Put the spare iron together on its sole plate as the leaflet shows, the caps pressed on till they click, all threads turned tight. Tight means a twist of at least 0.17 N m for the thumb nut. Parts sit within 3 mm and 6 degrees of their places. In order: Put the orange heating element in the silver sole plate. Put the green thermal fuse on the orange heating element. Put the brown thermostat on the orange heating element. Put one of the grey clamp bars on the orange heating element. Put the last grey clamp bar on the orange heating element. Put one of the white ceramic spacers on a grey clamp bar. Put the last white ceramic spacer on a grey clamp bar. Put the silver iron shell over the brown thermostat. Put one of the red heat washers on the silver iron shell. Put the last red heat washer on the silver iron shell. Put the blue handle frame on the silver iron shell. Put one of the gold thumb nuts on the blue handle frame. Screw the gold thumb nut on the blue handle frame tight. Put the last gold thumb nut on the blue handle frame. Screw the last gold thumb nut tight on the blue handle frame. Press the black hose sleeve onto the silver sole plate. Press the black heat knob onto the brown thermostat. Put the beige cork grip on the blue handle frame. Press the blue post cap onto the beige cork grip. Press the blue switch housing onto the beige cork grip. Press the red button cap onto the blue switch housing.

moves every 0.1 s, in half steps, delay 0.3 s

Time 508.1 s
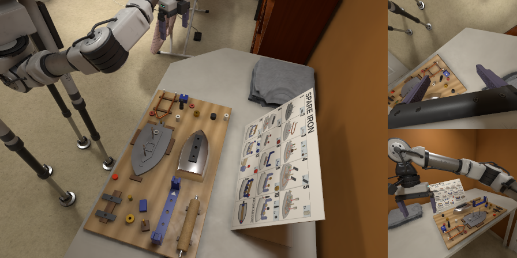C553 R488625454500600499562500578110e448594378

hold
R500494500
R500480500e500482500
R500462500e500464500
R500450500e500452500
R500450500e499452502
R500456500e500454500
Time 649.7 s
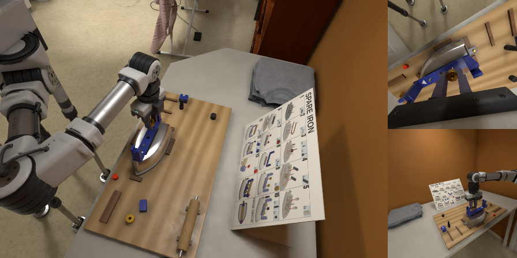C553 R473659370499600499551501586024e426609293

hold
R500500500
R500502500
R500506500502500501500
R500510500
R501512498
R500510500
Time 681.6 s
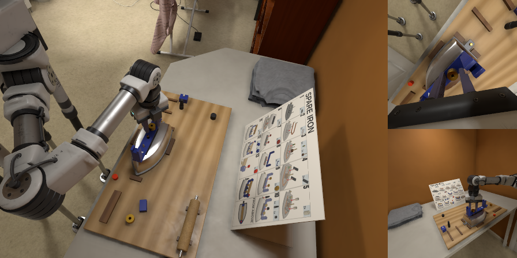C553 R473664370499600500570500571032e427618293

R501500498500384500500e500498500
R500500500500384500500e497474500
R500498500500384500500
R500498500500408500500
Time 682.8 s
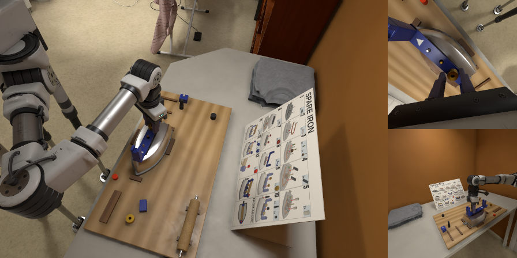C553 R473663369499600500431500572032e427616293

hold
hold
hold
R501500498500524500500
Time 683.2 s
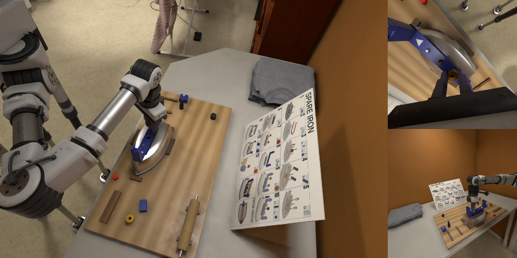C553 R473663370499600500431499572024e427616293

R501500498500568500500
R501500498500602500500
R501500498500616500500
R501500498500618500500
R501500498500618500500
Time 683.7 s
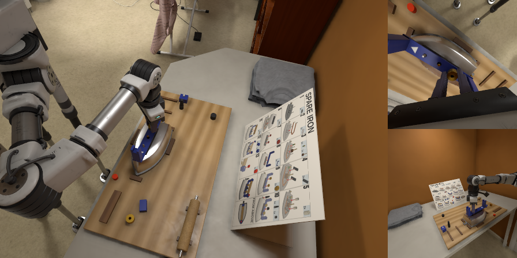C553 R473663370499600500455500589024e426615293

R501500498500616500500
R501500498499618502500
R501500498499618502500
R501500498500618500500
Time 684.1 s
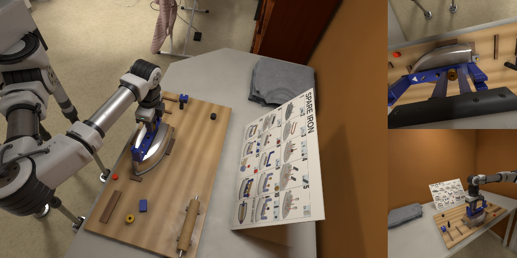C553 R473663370499600500534500594024e425610293

R501500498498618499500
R500500500498618499500
R500500500499616502500
R500500500499616502500
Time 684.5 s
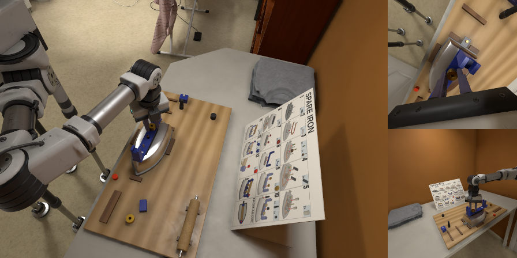C553 R473664369499600501592501540023e424604293

R500500500500616500500
R500500500500616500500e495472506
R502500501499616502500
R502500501499616502500e501480506
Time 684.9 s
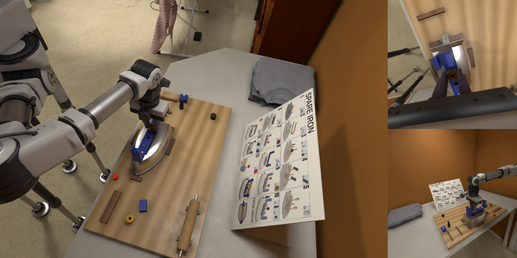C553 R473664369499600500592501460022e423597294

R502500501500600500500e503504500
R503500500500572500500
R503500500500550500500
R500500500500496500500
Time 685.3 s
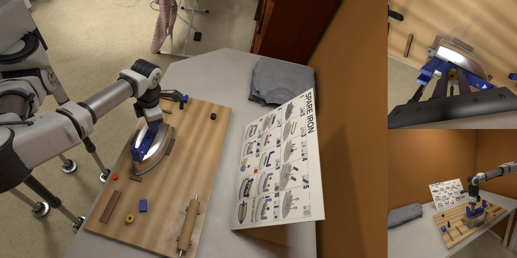C553 R473664369499600500535500406022e422591296

hold
hold
hold
hold
